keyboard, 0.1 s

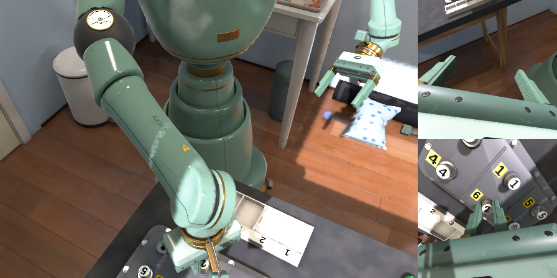R -10 608 260, -1 100 1, -88 0 -48, 19. L 327 615 700, -60 49 -63, -51 37 77, 110. Camera 670, 0 74 67, 100 0 0

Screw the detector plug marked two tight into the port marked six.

R> e11 x19
